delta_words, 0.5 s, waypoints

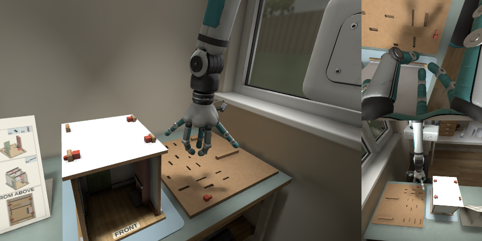R 68 280 488, 0 100 1, -26 1 -96, 27, tips 0 -22 146, 113 -36 129, 12 17 146, -12 18 146, -113 -36 129. Base. Camera 469, 2 36 93, 100 -5 0

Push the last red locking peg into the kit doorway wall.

R right 32 down 115 near 35 tipnear 1 ccw 25t500500499i499500501m500500500r500500500l500500500 B500500500
